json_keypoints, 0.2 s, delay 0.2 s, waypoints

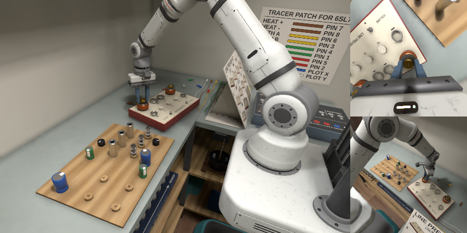R 606 -195 97, -1 0 -100, 65 76 -1, 31. Base. Camera 174 556 537, 29 -80 -52, -93 -37 6
{"arm": {"points": [607.5, -194.5, 216.8, 589.8, -214.0, 96.9, 623.1, -175.0, 96.6]}, "base": [0.0, 0.0, 0.000]}

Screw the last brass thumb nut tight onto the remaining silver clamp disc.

{"arm": {"points": [607.7, -195.1, 217.0, 594.5, -209.1, 97.1, 618.9, -180.9, 96.9]}, "base": [0.4, 0.0, -0.001]}
